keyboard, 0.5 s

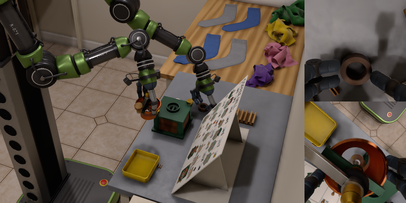R -28 922 1114, 0 100 0, -38 0 93, 86, tips 0 -52 145, 12 51 147, -12 51 147. L 204 1101 1301, 0 100 0, 55 0 -83, 38, tips 0 28 130, 12 -28 131, -12 -27 131. Camera 1116, -1 64 77, 100 1 0

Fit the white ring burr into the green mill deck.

R> x15 L> a6 r12 w2 z6 thumb 0 2 0 index 0 -1 -1 middle 0 -2 0
